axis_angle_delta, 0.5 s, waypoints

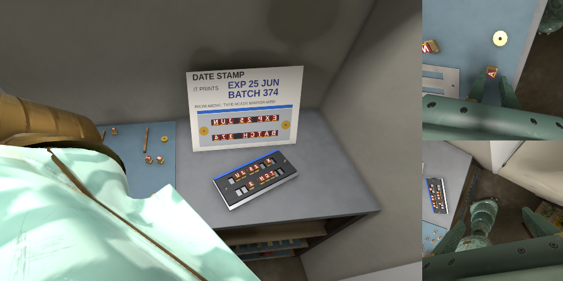R 428 -242 533, 2 0 -100, 0 -100 0, 110. L -86 534 66, -1 0 -100, -66 -75 1, 27. Base. Head 46 51. Camera 84 55 669, 44 46 -77, 72 -70 0

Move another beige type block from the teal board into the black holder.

right position: 0.0 0.0 0.0
left position: 0.1 0.3 -3.0; rotation: 0.00 -0.11 -0.99 0.1; gripper: 0.0
base: 0.0 0.0 0.0
